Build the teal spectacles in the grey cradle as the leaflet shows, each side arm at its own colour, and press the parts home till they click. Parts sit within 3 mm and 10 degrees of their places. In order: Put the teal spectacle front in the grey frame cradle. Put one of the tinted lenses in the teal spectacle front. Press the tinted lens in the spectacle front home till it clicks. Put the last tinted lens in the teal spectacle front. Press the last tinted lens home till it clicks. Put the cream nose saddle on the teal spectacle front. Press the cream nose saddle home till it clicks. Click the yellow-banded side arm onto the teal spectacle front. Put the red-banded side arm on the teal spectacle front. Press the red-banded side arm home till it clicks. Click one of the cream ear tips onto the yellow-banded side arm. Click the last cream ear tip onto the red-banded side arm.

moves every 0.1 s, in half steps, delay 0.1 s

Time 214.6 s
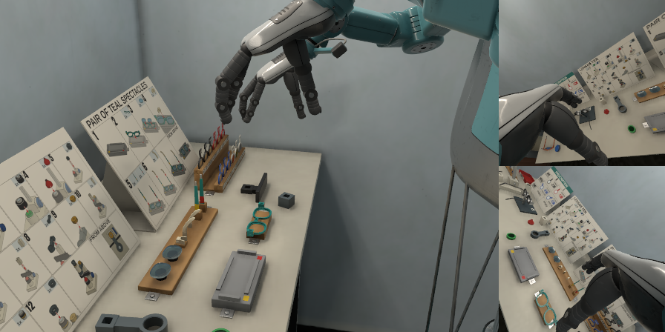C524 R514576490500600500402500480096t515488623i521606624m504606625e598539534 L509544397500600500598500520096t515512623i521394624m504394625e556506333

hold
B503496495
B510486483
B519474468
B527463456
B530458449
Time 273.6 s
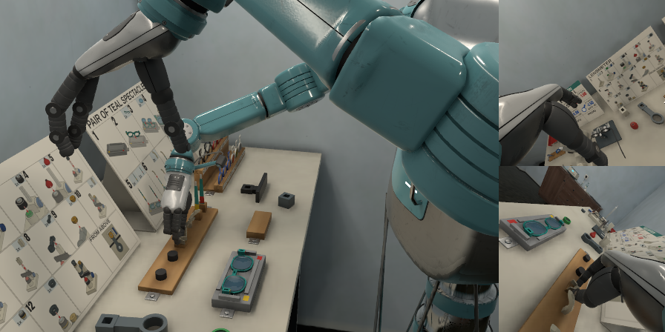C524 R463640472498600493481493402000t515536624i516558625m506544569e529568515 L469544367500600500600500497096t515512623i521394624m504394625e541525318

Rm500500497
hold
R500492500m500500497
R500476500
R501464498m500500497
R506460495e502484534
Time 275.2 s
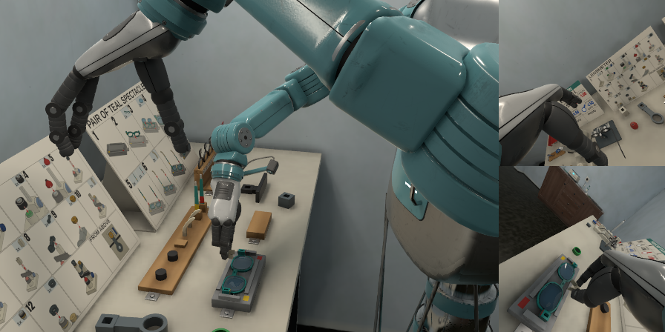C524 R493633445498600494479493403000t515536624i516558625m506544563e536570529 L469544367500600500600500497096t515512623i521394624m504394625e541525318

R515518487
R506510495
hold
hold
hold
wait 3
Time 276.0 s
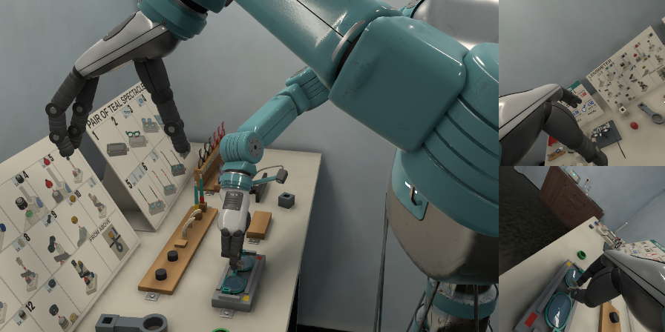C524 R495636443499600493479493403001t516536624i516558625m506545563e537571528 L469544367500600500600500497096t515512623i521394624m504394625e541525318

R499502502500502500500
R499506502501504498500
R499508502501504498500
R500508500
R500510500500502500500
R500510500
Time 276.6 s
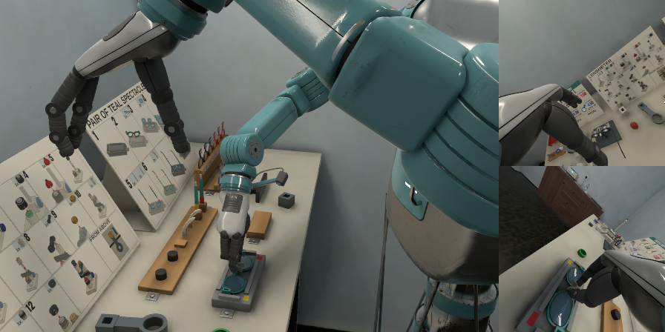C524 R495637444499600494476494403001t516536624i516558625m506545563e537572528 L469544367500600500600500497096t515512623i521394624m504394625e541525318

R497510500
R497510500
R500508500
R500500500
hold
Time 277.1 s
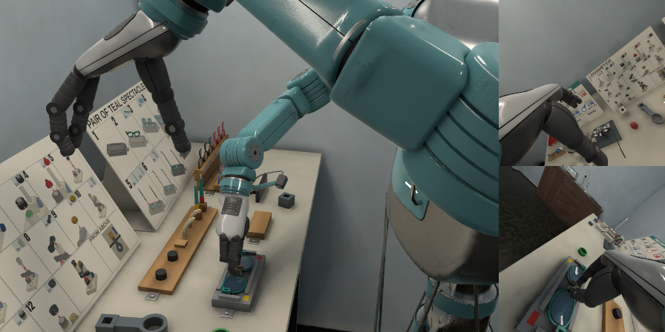C524 R494638444499600494476494403001t516536624i516558625m506545563e537573527 L469544367500600500600500497096t515512623i521394624m504394625e541525318

R500500500
hold
hold
hold
hold
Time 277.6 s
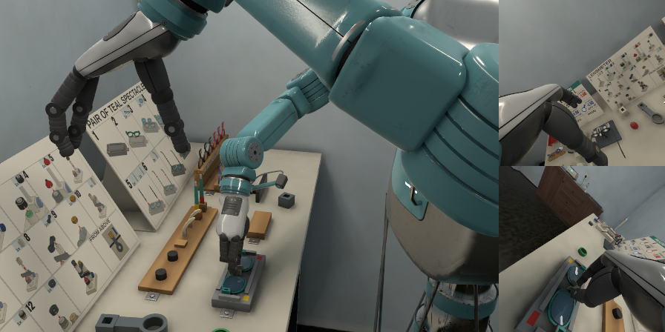C524 R494638444499600494476494403001t516536624i516558625m506545563e537573527 L469544367500600500600500497096t515512623i521394624m504394625e541525318

R503500500t501509497i501491497
Rt500503499i500497499
R500500500t500499500i500501500
Rt500499500i500501500
Rt500498500i500501500
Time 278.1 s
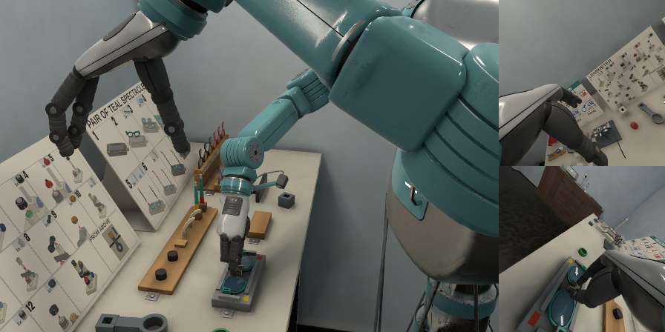C524 R495638444499600494476494403003t516534624i516560626m506545563e537573527 L469544367500600500600500497096t515512623i521394624m504394625e541525318

Rt500498500i500502500
Rt500498500
Rt500498500
R500498500
R500488500
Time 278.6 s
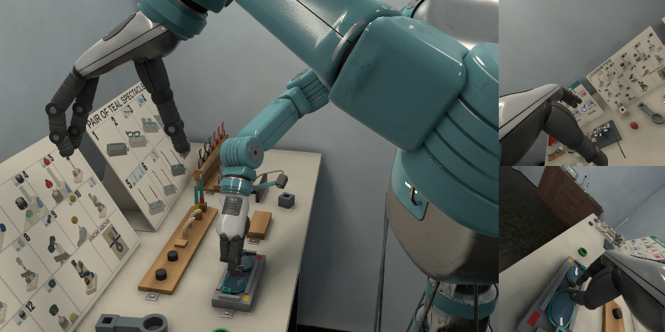C524 R494638444499600494476494403007t516532624i516562626m506545563e537573527 L469544367500600500600500497096t515512623i521394624m504394625e541525318

R500478503m500500502
R502482514m500499506
R503492525t499500500m500499504
R503504522m500499506
R503512512i499500499m500501504
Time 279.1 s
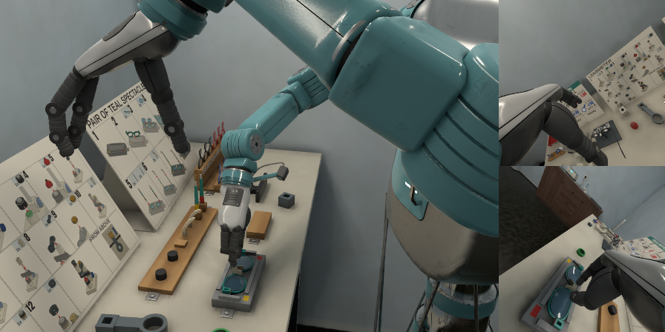C524 R495635448499600494476494403006t515532624i516562626m506544568e538571531 L469544367500600500600500497096t515512623i521394624m504394625e541525318

R502516504m500501504
R502516501i499501500m500500502
R502520501m500500502
R500524503
R502526504m500500501
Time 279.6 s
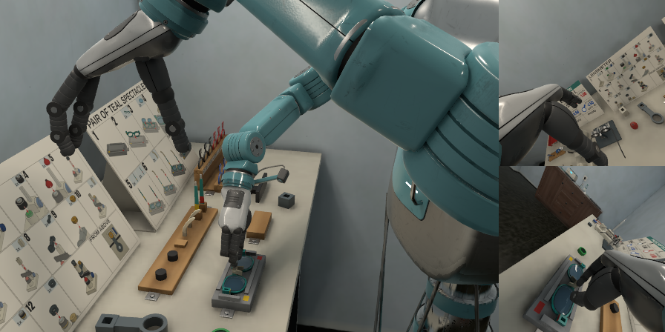C524 R495637447498600492476492403006t515532624i516559624m506544573e539572531 L469544367500600500600500497096t515512623i521394624m504394625e541525318

Ri499505502m500499501
Ri499506502
Ri499507502
R502524507i499508502
R502514507t500498500i498511502
R502498507i498512503
R501482506i498511502
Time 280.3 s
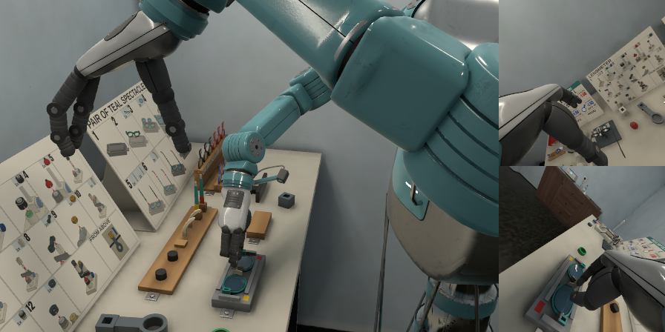C524 R495637448499600492476492403007t515531624i516562625m506544574e539572531 L469545367500600500600500497096t515512623i521394624m504394625e541525318

R498468503i499507501
R495464516502500507500i500498499
R488474539505500514500i501495499
R480484565506500522500t500501500i501494499
R474490586507500528500t500505499i501492498m500500499
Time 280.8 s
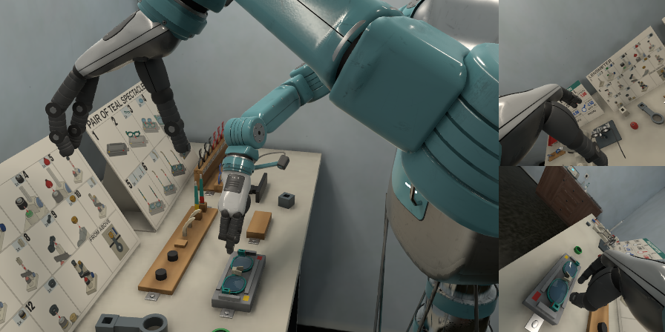C524 R492630456490599496476494403010t515530624i515566626m507543574e541568539 L469544367500600500600500497096t515512623i521394624m504394625e541525318

R472494599508500532500t500499500i500498500m500500501
R469494603509500534500t500503499i500496499m499500500e542472560
R469494603509500534500t500499501i500501501m500500501e543470556
R469494603509500534500t500501500i500498500
R470498598509500534500t501506498i501494498m500500498
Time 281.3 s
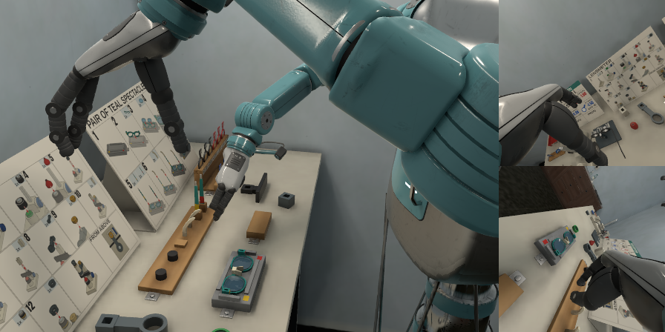C524 R484628480463593502478494403006t515532624i516562625m506543574e550562551 L469544367500600500600500497096t515512623i521394624m504394625e541525318

R469500593508500532500t500499500i499500500m499500500
R471506574507500523500t500498501i500502501m500500501
R474510548505500516500i499504501
R481512525
R491506511500500503500
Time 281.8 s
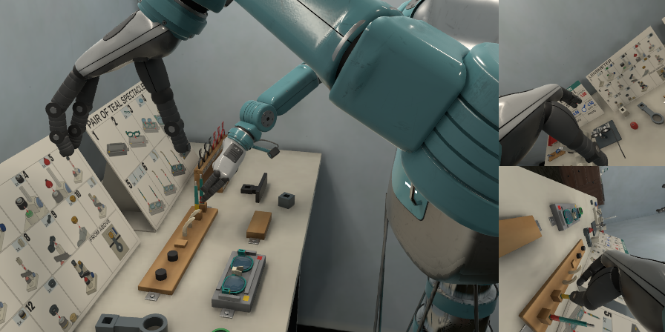C524 R476629500443582507480495402007t515531624i515562625m506543575e557558558 L469544367500600500600500497096t515512623i521394624m504394625e541525318

hold
hold
R500502500
hold
hold
hold
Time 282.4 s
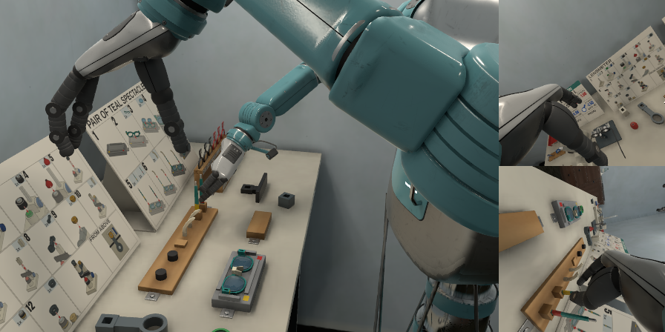C524 R475629500443582507480495402007t515531624i515562625m506543575e557557558 L469544367500600500600500497096t515512623i521394624m504394625e541525318

R490510500
R482520501
R476524502
R480522503
R489512501
